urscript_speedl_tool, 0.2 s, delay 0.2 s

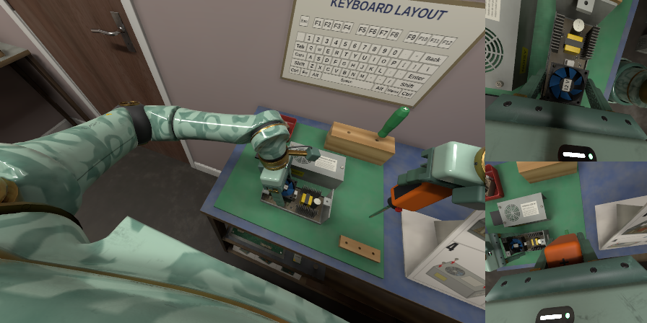R 324 299 155, 11 94 32, 94 1 -34, 42. L 117 474 228, 32 93 -17, -39 -4 -92, 76. Base. Camera 1347, 0 83 56, 100 0 0

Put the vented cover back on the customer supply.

speedl(in_tool([0.000, 0.000, 0.000, 0.00, 0.00, 0.00]), a=5) # right
rq_move(181) # right
speedl(in_tool([0.007, -0.001, -0.117, 0.06, -0.08, 0.02]), a=5) # left
rq_move(50) # left
set_base([0.000, 0.000, 0.00])
